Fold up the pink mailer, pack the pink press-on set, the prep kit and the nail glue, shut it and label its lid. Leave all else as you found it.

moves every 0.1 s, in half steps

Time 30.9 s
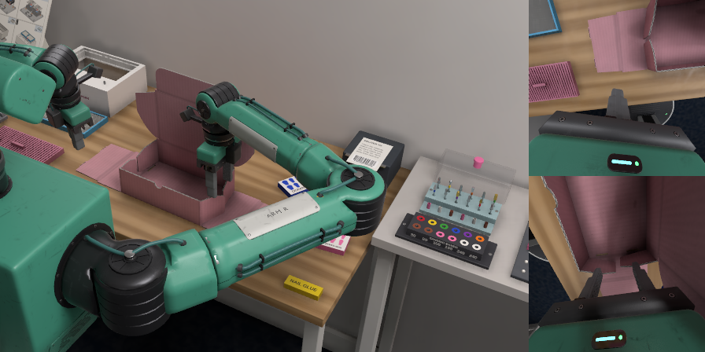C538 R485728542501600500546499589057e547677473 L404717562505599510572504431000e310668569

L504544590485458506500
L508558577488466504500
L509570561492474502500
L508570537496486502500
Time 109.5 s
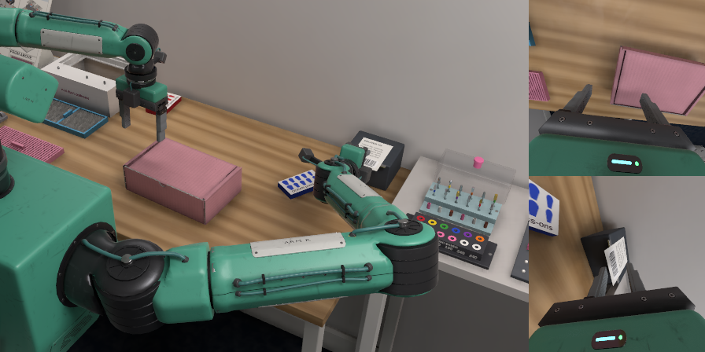C538 R567722565543535583516406531036e560671433 L438713571499600497586500449090e346652575

hold
hold
hold
R497498499502500499464 L497498499500500500460
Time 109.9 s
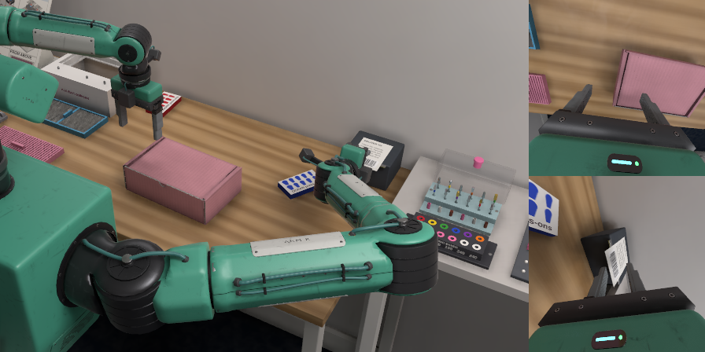C538 R567723565543535583516406531036e560671433 L438712572500600500586500449090e344651574

R497496499 L496498497500500500460
R499496498500500500500 L497498499500500500460
L499500498500500500460
L499500498500500500460
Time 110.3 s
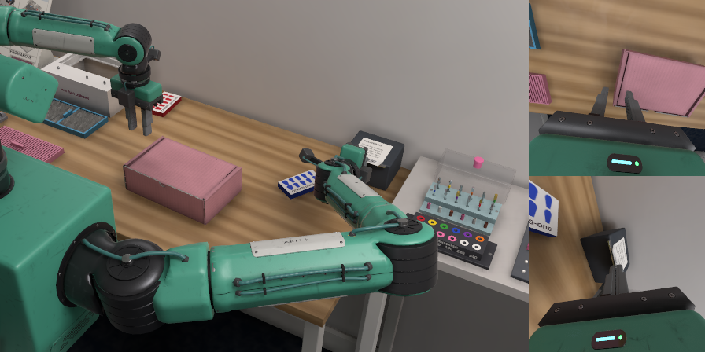C538 R567722565543534584516406530000e560671433 L437712572500600500586500449032e344651574

L497498499500500500479
L497498499
hold
hold
hold
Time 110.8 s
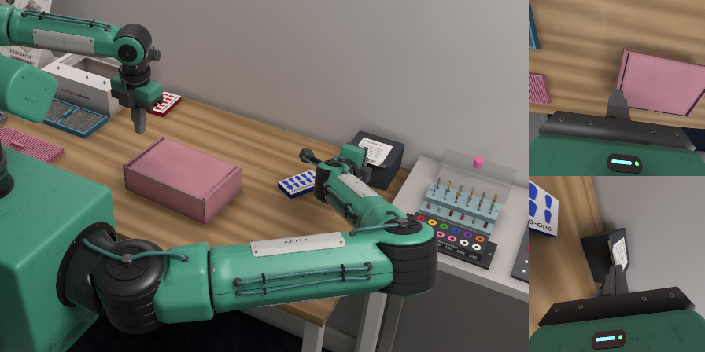C538 R567722565543534584516406530000e560671433 L437712572500600500586500449000e344651574

hold
R495476496
R495452491
R492434488
